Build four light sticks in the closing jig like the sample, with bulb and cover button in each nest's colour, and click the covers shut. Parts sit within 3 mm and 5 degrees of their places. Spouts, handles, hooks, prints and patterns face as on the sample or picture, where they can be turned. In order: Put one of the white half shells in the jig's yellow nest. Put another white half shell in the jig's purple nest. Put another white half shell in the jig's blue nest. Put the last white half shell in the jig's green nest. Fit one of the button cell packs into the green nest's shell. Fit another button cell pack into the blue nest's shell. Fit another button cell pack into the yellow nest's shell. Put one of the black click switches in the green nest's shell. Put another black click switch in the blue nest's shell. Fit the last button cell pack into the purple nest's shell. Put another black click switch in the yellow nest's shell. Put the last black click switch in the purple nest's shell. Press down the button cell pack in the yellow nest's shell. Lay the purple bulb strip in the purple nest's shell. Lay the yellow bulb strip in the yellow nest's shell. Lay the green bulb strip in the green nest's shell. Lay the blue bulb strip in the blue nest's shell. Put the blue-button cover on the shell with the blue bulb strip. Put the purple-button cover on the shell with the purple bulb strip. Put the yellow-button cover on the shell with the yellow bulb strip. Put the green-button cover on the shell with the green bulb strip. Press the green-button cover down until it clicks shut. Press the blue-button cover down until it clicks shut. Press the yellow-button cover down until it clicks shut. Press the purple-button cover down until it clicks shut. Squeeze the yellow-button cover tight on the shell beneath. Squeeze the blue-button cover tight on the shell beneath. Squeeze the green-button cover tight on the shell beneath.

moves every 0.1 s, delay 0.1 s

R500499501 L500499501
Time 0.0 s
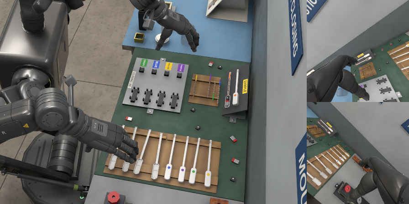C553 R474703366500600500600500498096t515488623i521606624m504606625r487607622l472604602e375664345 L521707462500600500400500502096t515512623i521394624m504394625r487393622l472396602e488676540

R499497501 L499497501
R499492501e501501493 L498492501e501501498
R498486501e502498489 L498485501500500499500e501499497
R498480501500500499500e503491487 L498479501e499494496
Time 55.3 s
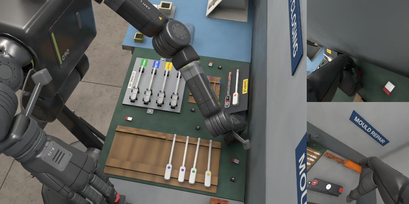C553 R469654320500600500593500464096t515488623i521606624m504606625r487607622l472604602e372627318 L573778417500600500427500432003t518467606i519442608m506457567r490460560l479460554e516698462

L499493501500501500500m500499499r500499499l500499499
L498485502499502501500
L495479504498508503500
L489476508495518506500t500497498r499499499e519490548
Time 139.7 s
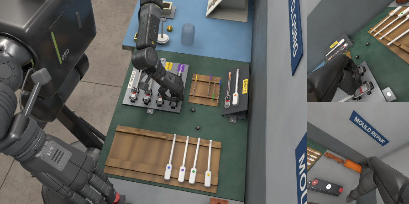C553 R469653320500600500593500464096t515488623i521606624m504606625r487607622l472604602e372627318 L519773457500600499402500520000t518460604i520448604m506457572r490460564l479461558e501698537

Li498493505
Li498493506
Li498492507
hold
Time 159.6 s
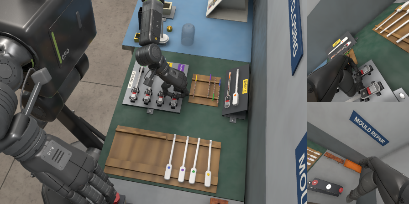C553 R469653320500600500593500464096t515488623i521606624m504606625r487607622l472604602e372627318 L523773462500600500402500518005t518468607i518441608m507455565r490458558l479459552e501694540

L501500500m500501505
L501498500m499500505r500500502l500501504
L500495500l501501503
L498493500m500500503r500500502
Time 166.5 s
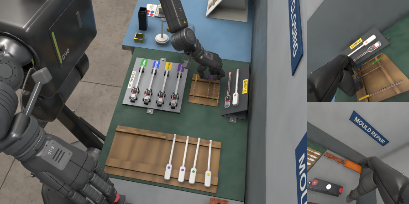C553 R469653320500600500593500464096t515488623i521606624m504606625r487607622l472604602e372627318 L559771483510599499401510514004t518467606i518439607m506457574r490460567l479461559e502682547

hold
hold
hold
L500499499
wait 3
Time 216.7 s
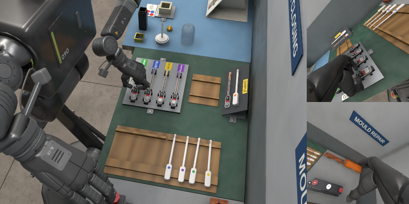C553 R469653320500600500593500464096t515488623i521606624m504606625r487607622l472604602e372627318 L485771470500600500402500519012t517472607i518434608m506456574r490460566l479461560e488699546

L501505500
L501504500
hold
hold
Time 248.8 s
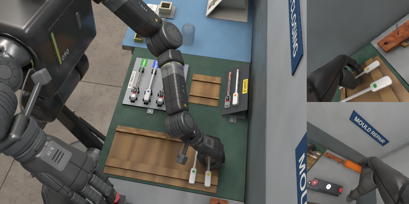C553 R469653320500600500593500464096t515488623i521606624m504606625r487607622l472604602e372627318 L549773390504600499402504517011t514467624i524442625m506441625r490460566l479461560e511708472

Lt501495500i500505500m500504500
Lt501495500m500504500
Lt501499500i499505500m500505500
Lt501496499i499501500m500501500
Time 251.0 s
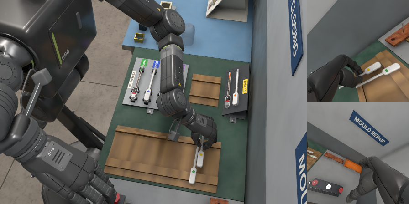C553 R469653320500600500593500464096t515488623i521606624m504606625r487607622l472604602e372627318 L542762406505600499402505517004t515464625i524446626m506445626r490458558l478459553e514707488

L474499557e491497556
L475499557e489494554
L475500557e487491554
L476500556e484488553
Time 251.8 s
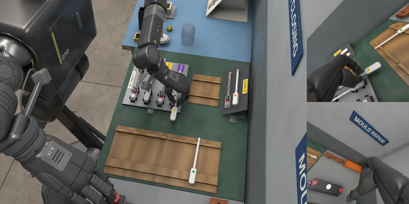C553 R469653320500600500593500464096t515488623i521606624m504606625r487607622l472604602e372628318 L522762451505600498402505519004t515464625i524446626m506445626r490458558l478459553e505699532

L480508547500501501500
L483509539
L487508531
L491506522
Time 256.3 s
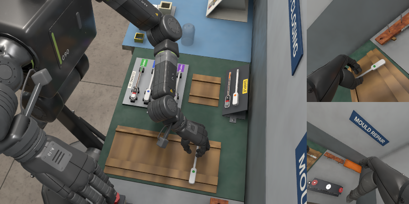C553 R469653319500600500593500464096t515488623i521606624m504606625r487607622l472604602e372627318 L536766397504600499403504522014t515468624i523439626m507439625r490460566l479461559e511710482

L503503494
L501501498
hold
hold
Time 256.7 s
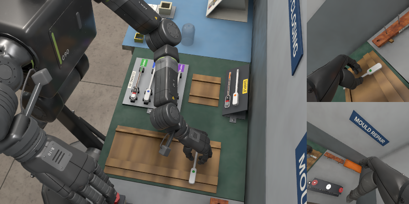C553 R469653320500600500593500464096t515488623i521606624m504606625r487607622l472604602e372627318 L537768393504600499403504522014t515468624i523439626m507439625r490460566l479461559e511710478

hold
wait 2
L500499502
hold
L500499502
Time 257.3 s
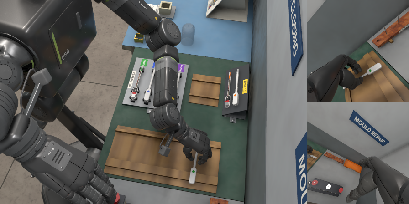C553 R469653320500600500593500464096t515488623i521606624m504606625r487607622l472604602e372627318 L537768393504600499403504522014t515468624i523439626m507439625r490460566l479461559e511710478

hold
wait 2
L501503501
L501507501
L500510501
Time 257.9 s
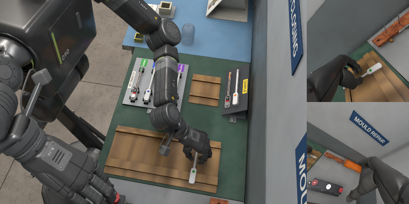C553 R469653320500600500593500464096t515488623i521606624m504606625r487607622l472604602e372627318 L537769393504600499403504522014t515468624i523439626m507439625r490460566l479461559e511710479

L500511501
L500509501
L501507501
L501503501
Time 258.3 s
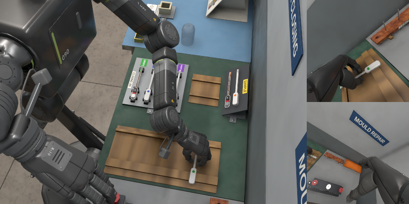C553 R469653320500600500593500464096t515488623i521606624m504606625r487607622l472604602e372627318 L537773393504600499403504522014t515468624i523439626m507439625r490460566l479461559e509712478

hold
hold
Lt500495500i500507499m500504500
hold
Lm500504500
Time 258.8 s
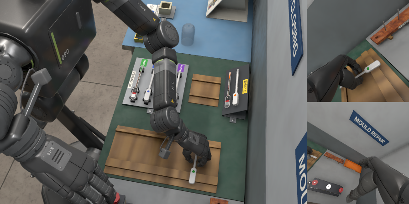C553 R469653320500600500593500464096t515488623i521606624m504606625r487607622l472604602e372627318 L537773393504600499403504523013t515467624i523440626m507439625r490460566l479461559e509712478

Lt501494500i500505500m500505500
Lt501496499
Lt501498499i501500500m499500500
Lt501493498i499501499m499501499r500500499
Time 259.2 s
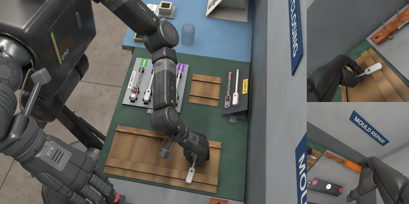C553 R469653320500600500593500464096t515488623i521606624m504606625r487607622l472604602e372627318 L537773393504600499403504523006t514465625i524446626m507444625r490460566l479461559e509712478

Lt501491497i499502498m500502498r500500497l500500497
hold
Lt501492498r500500497
L501502501r500500497l501500498
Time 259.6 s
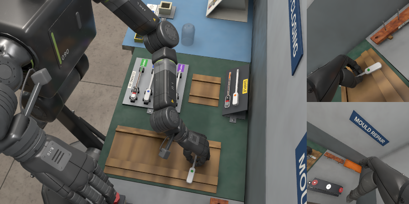C553 R469653320500600500593500464096t515488623i521606624m504606625r487607622l472604602e372627318 L537773393504600499403504523004t515464624i524445625m507444625r490460564l479461557e509712478

Ll501499498
Li499504499r500500497l500499498
hold
L501500502r500499498l500499498
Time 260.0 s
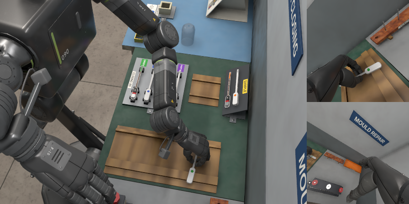C553 R469653320500600500593500464096t515488623i521606624m504606625r487607622l472604602e372627318 L537773393504600499403504523004t515464624i524445625m507444625r490460560l479460555e509712478

L501497502
L500490503
L498481506
L491475517e508494518
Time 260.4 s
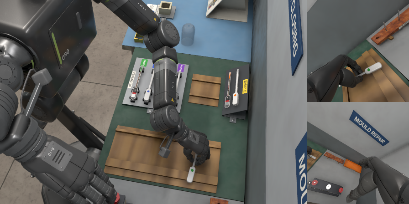C553 R469654320500600500593500464096t515488623i521606624m504606625r487607622l472604602e372627318 L537771394504600499403504522004t515464625i523445625m507444625r490459559l479459553e509712479

L483476530m499503499r500499499
L474481544
L469488553
L466494558e492500552
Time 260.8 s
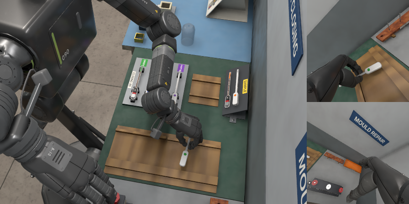C553 R469654320500600500593500464096t515488623i521606624m504606625r487607622l472604602e372627318 L529762406505600499403505522004t515464625i523445625m506444625r490458558l479459553e511710490

L465498559500499501500e490498553
L465500558e487496552
L465500558e484493552
L465500559e481489553
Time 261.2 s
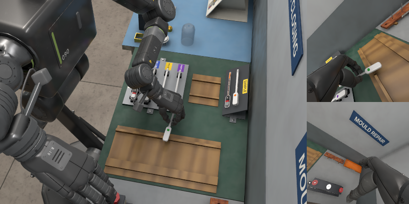C553 R469653320500600500593500464096t515488623i521606624m504606625r487607622l472604602e372628318 L515761429504600498402505522004t515464625i523445625m506444625r490458558l479459553e507710511

L466500559e480485552
L466502559500499500500e478482551
L466503558e477477550
L468505555t500493498e477474545
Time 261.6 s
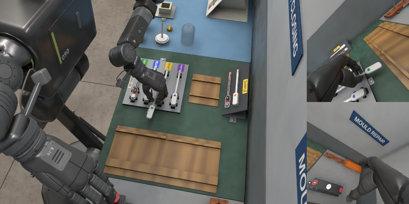C553 R469653320500600500593500464096t515488623i521606624m504606625r487607622l472604602e372628318 L503761450504600498402505521004t515464625i523445625m506444625r490458558l479459553e499704532

L471507551500500501500
L475508544
L479508537
L485507526
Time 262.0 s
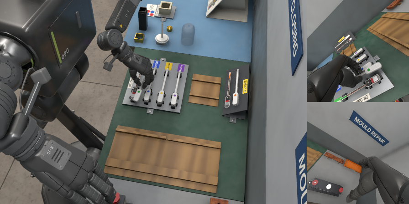C553 R469653320500600500593500464096t515488623i521606624m504606625r487607622l472604602e372627318 L491764471504600498402504521004t514464624i523445625m506444625r490458558l479459553e490694548

L490506519500499500500
L495504510
L498502505
hold
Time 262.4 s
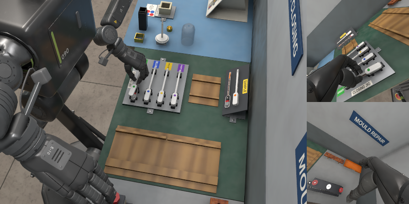C553 R469653320500600500593500464096t515488623i521606624m504606625r487607622l472604602e372627318 L486766479504600497402505520004t514464624i523445625m506444625r490458558l479459553e487689553

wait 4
L502499499
hold
hold
L501500500
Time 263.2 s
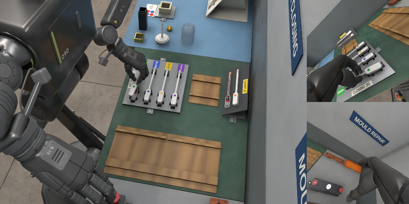C553 R469653320500600500593500464096t515488623i521606624m504606625r487607622l472604602e372627318 L486766479504600498402505520004t514464624i523445625m506444625r490458558l479459553e487689553

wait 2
L501502500499498499500
L500504500498495498500
L500505499498494497500
L500505499499494497500
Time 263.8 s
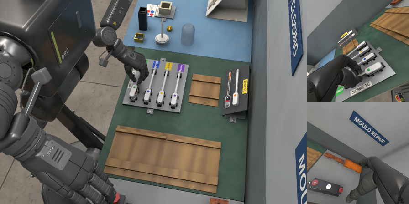C553 R469653320500600500593500464096t515488623i521606624m504606625r487607622l472604602e372627318 L486767479506600497402506517004t514464624i523445625m506444625r490458558l479459553e486690553

L501505500
L501504500t500495499i499503499
L501503500t500498500i500501500m500501500
Lt500501500i500499500m500499500
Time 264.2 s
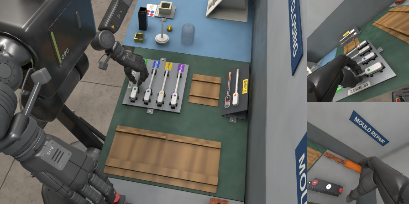C553 R469653320500600500593500464096t515488623i521606624m504606625r487607622l472604602e372627318 L486769478509600496401509511005t514464625i523445625m506444625r490458558l479459553e485694551

Li500498500m500498500
Lt500502500i500498500m500498500
Lt500502500i500497500m500497500
Lt500503500i500497500
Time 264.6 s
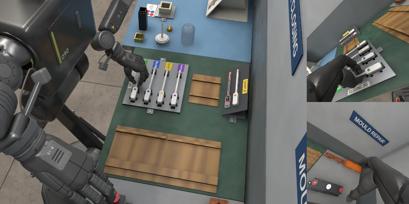C553 R469653320500600500593500464096t515488623i521606624m504606625r487607622l472604602e372627318 L486769478509600496401509512008t514466625i523443625m506442625r490458558l479459553e485694551

Lt501502500i500497500r500502503l500501502
L501500500r500503504l499500503
L501499500t501500500r500501506l500502505
L501496500i500499500
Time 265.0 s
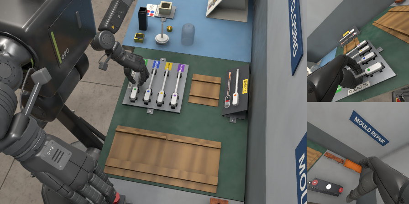C553 R469653320500600500593500464096t515488623i521606624m504606625r487607622l472604602e372627318 L486769478509600496401509512013t515468625i523440625m506440625r490460561l478459555e485694551

L501490500r500499503l501501503
L501484501r500500502
L501483500l500500501e504493503
L501487500l500500501
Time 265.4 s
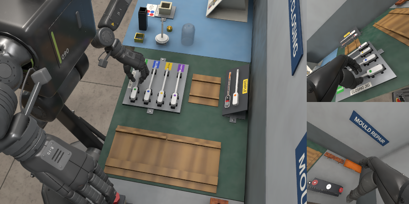C553 R469653320500600500593500464096t515488623i521606624m504606625r487607622l472604602e372627318 L486765479508600496401509512013t515468625i523439625m506440625r490460565l479461559e485692552

L501492500
hold
hold
hold
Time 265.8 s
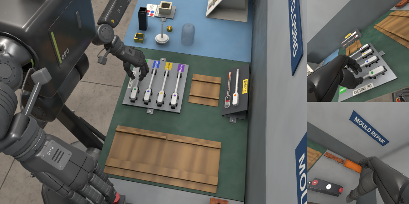C553 R469653320500600500593500464096t515488623i521606624m504606625r487607622l472604602e372627318 L486762479509600496401509512013t515468625i523439625m506440625r490460566l478461560e486691553

Lt504498500i501495501m500499500
Lt527488497i503474502m501485504r500501505l500500501
Lt545470484i504445492m501452504r498491535l499500516
Lt545454468i502431476m499425489r494449554l492478540
Lt522446458i500446472m498432479r493405532l483434536
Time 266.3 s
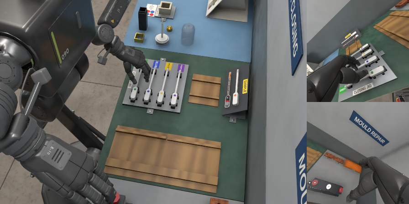C553 R469653320500600500593500464096t515488623i521606624m504606625r487607622l472604602e372627318 L486762479509600496401509512031t551450618i527400625m507408631r490460588l478462569e486691553

Lt499456463m497459478r494405497l482419509
Lt487472477i500490490m499483487r497442477l487440487
Lt491490493i499500501m499496496l497477486
Lt496505504i493522518m499519512r500505503
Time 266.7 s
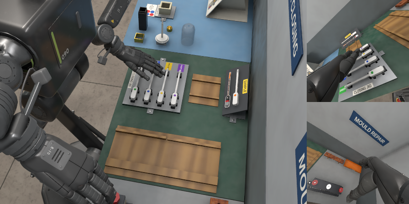C553 R469653320500600500593500464096t515488623i521606624m504606625r487607622l472604602e372627318 L486762479509600496401509512029t562400576i527359600m504353609r482360603l460384592e486691553

Lt495521512i490555529m499567516r503549521l502520513
Lt485535512i492580522m501596485r506591501l511561510
Lt472544503i497570507m503579457r507589463l517577481
Lt470540495i501543497m502538455r505553451l513557460
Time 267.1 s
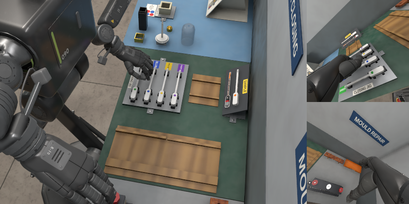C553 R469653320500600500593500464096t515488623i521606624m504606625r487607622l472604602e372627318 L486762479509600496401509512000t548422587i516424629m504437613r486429615l467422604e486691553

Lt480525494i501515497l509521462
Lt489513498i500504499m500502493
Lt496504499i500504499m500500495r500500494l501500494
L501500498t498502498i500502499
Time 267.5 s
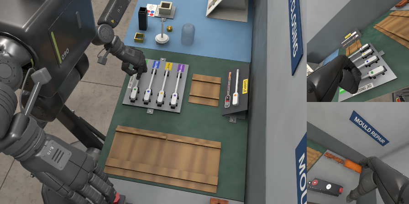C553 R469653320500600500593500464096t515488623i521606624m504606625r487607622l472604602e372627318 L486762479509600496401509512000t523454582i517450625m506456578r490460571l477461562e486691553

L499499494500501499500t499501498r500500496
L497500488500502496500
L495500481500504492500r500500499
L494501477500504491500i500498501
